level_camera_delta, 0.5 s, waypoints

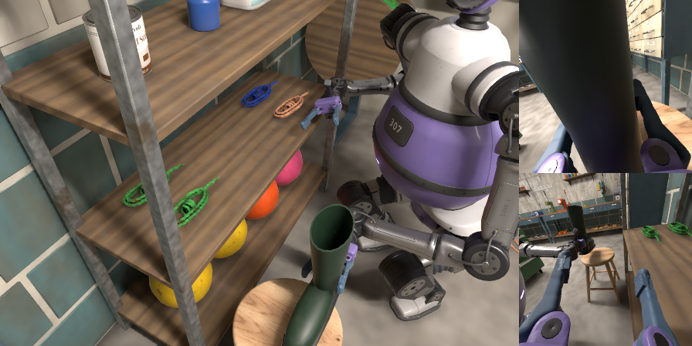R 195 717 1035, -39 7 -92, -83 41 38, 100. L 150 800 504, -50 -3 -86, -86 1 50, 73. Camera 1422, 0 67 74, 100 0 0

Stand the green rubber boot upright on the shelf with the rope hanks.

R500500500 L500483503499500501491
